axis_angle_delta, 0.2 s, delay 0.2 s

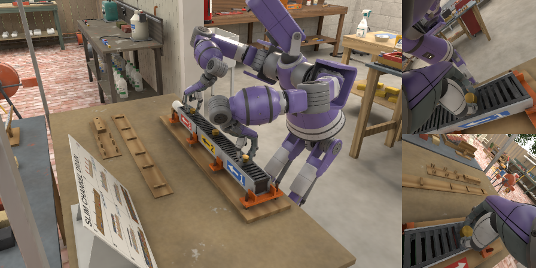R 451 -199 136, 0 0 -100, 68 -74 0, 21, tips 15 28 125, 24 64 126, 6 63 125, -10 43 56. L 495 240 136, 0 0 -100, 100 7 0, 21, tips 15 -28 124, 24 -62 125, 7 -65 125, -10 -43 56. Base. Camera 1104 970 728, -45 -76 -47, -86 51 0

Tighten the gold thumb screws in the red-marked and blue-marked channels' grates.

right position: 0.0 0.1 -0.1; rotation: 0.00 0.00 1.00 40.5; gripper: 3.1; thumb: 0.0 -0.6 0.0; index: 0.0 0.6 0.0; middle: 0.0 0.6 0.0; ring: 0.0 0.0 0.1
left position: 0.0 -0.1 0.0; rotation: 0.00 0.00 1.00 42.6; gripper: 2.9; thumb: 0.1 0.4 0.0; index: 0.0 -0.5 0.0; middle: 0.0 -0.5 0.0; ring: 0.0 0.1 0.0
base: 0.0 0.0 0.0
